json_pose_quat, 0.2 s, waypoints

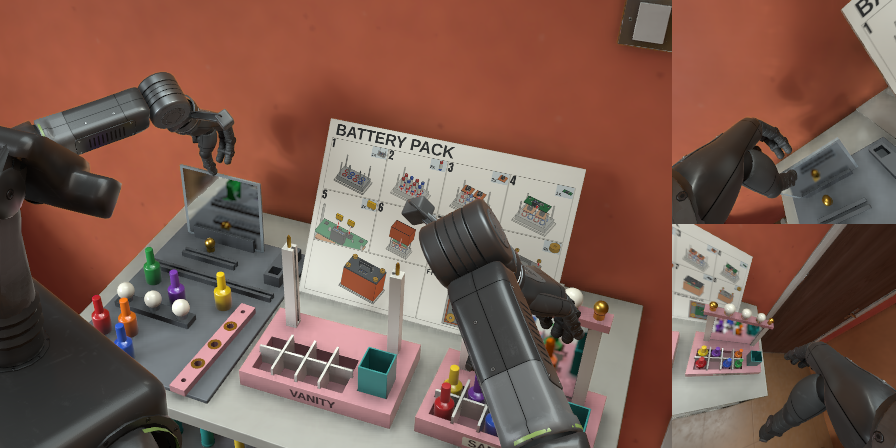R 459 -291 343, -1 0 -100, 96 -26 0, 96, tips 15 -12 123, 21 106 124, 4 106 125, -13 107 122, -28 104 102. L 629 448 195, 7 3 -100, -94 -33 -8, 24, tips 15 -27 124, 24 -66 126, 6 -66 125, -10 -40 66, -22 -39 60. Camera -201 -626 1039, 59 55 -59, 68 -73 -1
{"right": {"position": [0.459, -0.291, 0.343], "rotation": [0.000, -0.794, -0.607, 0.003], "gripper": 0.096, "thumb": [0.015, -0.012, 0.123], "index": [0.021, 0.106, 0.124], "middle": [0.004, 0.106, 0.125], "ring": [-0.013, 0.107, 0.122], "little": [-0.028, 0.104, 0.102]}, "left": {"position": [0.629, 0.448, 0.195], "rotation": [0.032, -0.815, 0.578, -0.023], "gripper": 0.024, "thumb": [0.015, -0.027, 0.124], "index": [0.024, -0.066, 0.126], "middle": [0.006, -0.066, 0.125], "ring": [-0.010, -0.040, 0.066], "little": [-0.022, -0.039, 0.060]}}

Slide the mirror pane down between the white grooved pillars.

{"left": {"position": [0.629, 0.447, 0.188], "index": [0.023, -0.066, 0.126], "ring": [-0.010, -0.040, 0.067], "little": [-0.021, -0.039, 0.060]}}
